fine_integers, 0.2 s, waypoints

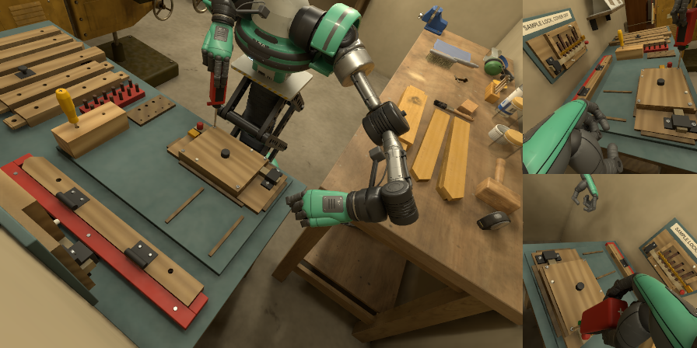R 332 7 1057, 1 0 -100, 85 52 1, 35, tips 4 21 123, 24 68 125, 8 74 125, -10 43 56, -22 41 51. L 503 403 990, -28 -23 -93, -57 82 -3, 12, tips 18 -28 107, 18 -66 108, 7 -44 74, -10 -40 66, -21 -39 59. Base. Camera 907 410 1515, -61 -20 -77, -54 82 21
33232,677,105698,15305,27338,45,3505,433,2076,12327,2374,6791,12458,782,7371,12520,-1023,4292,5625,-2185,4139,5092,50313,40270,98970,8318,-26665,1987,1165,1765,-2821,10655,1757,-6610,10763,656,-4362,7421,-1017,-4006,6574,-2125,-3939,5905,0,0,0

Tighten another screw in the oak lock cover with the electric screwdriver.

33245,665,105570,14861,27696,-89,1955,2855,5183,11414,2224,5946,12252,546,5719,12045,-1056,4240,5588,-2146,4138,5085,50383,40273,98928,8491,-26670,2027,1205,1766,-2805,10724,1761,-6536,10843,656,-4369,7400,-1024,-4000,6560,-2165,-3941,5838,-3,39,7
